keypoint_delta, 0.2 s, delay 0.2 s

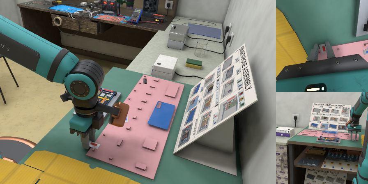R -111 505 463, 0 100 0, 32 0 95, 25. Camera 523, 5 55 83, 100 -9 0

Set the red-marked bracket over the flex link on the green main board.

R501502500502500508497500493
